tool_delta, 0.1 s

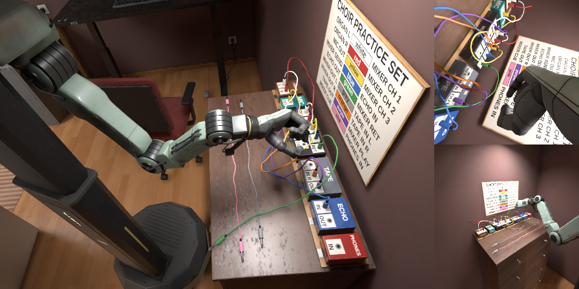R 182 588 469, 79 40 -47, 51 1 86, 10, tips 22 36 129, 23 77 131, 8 52 90, -13 48 79. Base. Camera 797, -9 76 65, 99 12 0

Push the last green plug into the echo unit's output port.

R507469492516503509501t500500500i500500500m500500500r500500499 B500500500
